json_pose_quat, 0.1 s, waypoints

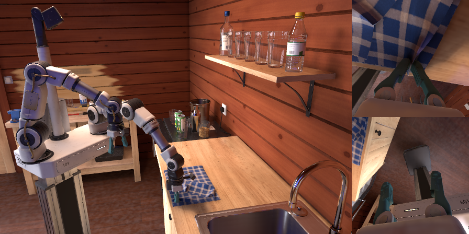R 337 43 1189, 0 0 -100, 0 -100 0, 72. L 557 168 927, 0 0 -100, 70 -72 0, 2. Camera 1156 -662 1678, -55 77 -32, 82 57 -3
{"right": {"position": [0.337, 0.043, 1.189], "rotation": [0.000, -1.000, 0.000, -0.001], "gripper": 0.072}, "left": {"position": [0.557, 0.168, 0.927], "rotation": [0.001, 0.927, 0.375, 0.001], "gripper": 0.002}}

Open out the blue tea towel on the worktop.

{"left": {"position": [0.554, 0.170, 0.946], "rotation": [-0.001, 0.928, 0.372, -0.001], "gripper": 0.000}}
